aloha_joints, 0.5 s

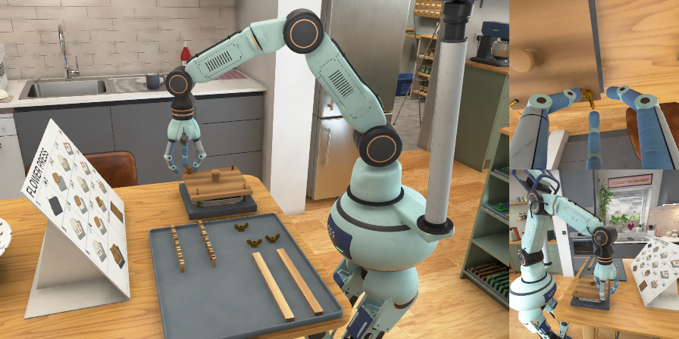R joints 18 26 88 2 60 18, 500 -168 1039, -1 0 -100, 79 -61 -1, 42, tips 0 -28 146, 26 15 147, -25 15 147. Torso joints 287. Base. Camera 654 996 1545, -27 -87 -40, -96 29 2
[0.323, 0.447, 1.530, 0.043, 1.055, 0.311, 0.29, 0.000, -0.028, 0.146, 0.026, 0.015, 0.147, -0.025, 0.015, 0.147, 0.287, 0.000, 0.000, 0.000]

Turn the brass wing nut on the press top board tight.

[0.334, 0.544, 1.359, 0.044, 1.127, 0.295, 0.31, 0.000, -0.030, 0.147, 0.025, 0.015, 0.147, -0.026, 0.015, 0.147, 0.287, 0.000, 0.000, 0.000]
